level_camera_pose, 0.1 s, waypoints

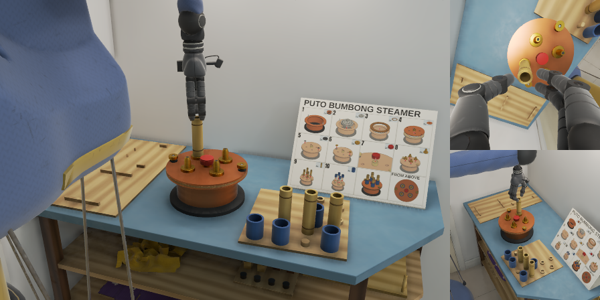R -86 429 1275, 3 100 -3, 9 -3 -100, 42, tips 0 -32 176, 15 32 178, -15 32 178. Base. Camera 696, 0 40 92, 100 0 0
R479607569503600497509497400042t500500500i500500500m500500500 B500500500

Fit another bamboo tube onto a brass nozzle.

R485605563503600497509496400042
